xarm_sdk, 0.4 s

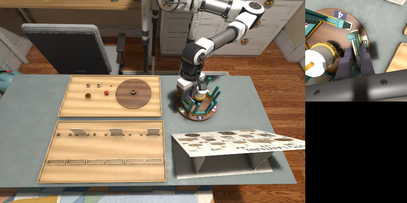R 610 194 920, 16 17 -97, 74 -68 1, 14. Base. Camera 1018 111 1509, -50 -11 -86, -25 97 2
arm.set_servo_cartesian([609.7, 193.6, 919.9, 179.6, -13.6, 47.4])
arm.set_gripper_position(110)
base.move(0.0, 0.0, 0.0)

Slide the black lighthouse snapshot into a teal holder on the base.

arm.set_servo_cartesian([615.0, 190.5, 964.9, 179.5, -13.1, 51.4])
